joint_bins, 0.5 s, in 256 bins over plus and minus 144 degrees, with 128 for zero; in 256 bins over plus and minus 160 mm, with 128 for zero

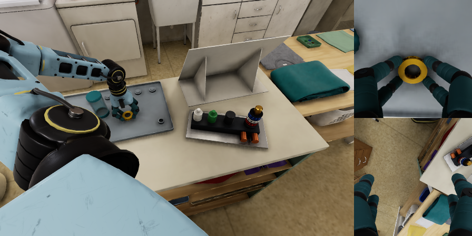R joints 138 7 -139 35 -33 110 108, 541 -178 488, 0 0 -100, 0 100 0, 112, tips 19 -66 131, 19 66 131, -19 66 131, -19 -66 131. L joints 51 107 -88 105 -88 53 -29, 275 545 22, 0 0 -100, 89 -46 0, 31, tips 19 23 131, 19 -24 132, -19 -24 131, -19 23 132. Torso joints 785. Base. Head 46 52. Camera 106 57 598, 42 44 -79, 72 -69 0

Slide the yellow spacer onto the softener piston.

128 128 128 128 128 128 128 255 128 128 128 128 128 128 128 128 128 128 128 128 128 129 129 129 128 129 128 20 128 123 125 128 139 122 128 139 123 128 116 122 128 128 128 128 128 128
